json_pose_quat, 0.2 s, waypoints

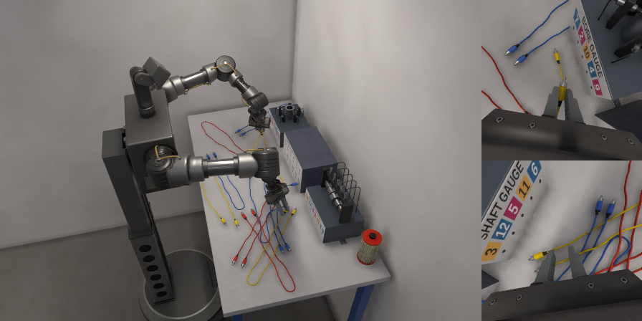R 554 -258 74, 27 -37 -89, -82 -58 0, 26. L 607 289 124, 22 40 -89, 87 -48 0, 13. Base. Camera 145 -1315 1413, 15 72 -67, 97 -24 -4
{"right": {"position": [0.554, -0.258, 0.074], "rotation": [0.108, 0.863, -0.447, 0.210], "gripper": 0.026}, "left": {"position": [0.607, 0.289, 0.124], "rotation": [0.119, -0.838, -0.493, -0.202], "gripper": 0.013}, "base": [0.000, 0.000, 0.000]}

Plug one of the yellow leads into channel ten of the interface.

{"right": {"position": [0.538, -0.289, 0.073], "rotation": [0.125, 0.823, -0.516, 0.200]}, "left": {"position": [0.611, 0.246, 0.125], "rotation": [0.101, -0.878, -0.418, -0.211], "gripper": 0.000}}
